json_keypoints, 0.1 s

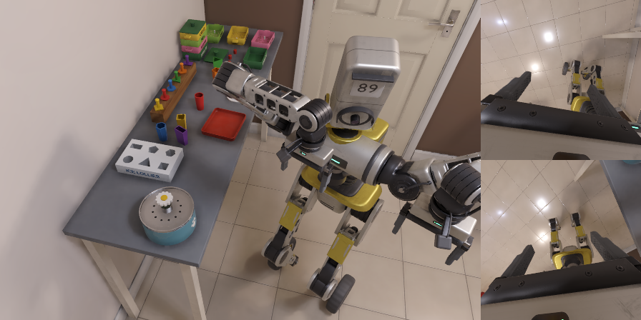R 280 6 317, 0 0 -100, 0 -100 0, 110. L 285 324 328, 0 0 -100, 0 -100 0, 110. Base. Camera 863 280 1044, -52 -44 -73, -64 77 0
{"right": {"points": [280.7, 6.3, 436.6, 280.4, 71.4, 316.6, 280.4, -58.6, 316.5]}, "left": {"points": [285.2, 324.4, 448.1, 284.9, 259.4, 328.1, 284.9, 389.4, 328.1]}, "base": [0.0, 0.0, 0.000]}

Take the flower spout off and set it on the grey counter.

{"right": {"points": [279.4, 6.2, 436.9, 279.4, 71.3, 317.0, 279.3, -58.7, 316.9]}, "left": {"points": [283.9, 324.3, 448.5, 283.8, 259.3, 328.5, 283.8, 389.3, 328.5]}, "base": [1.4, 0.0, -0.013]}
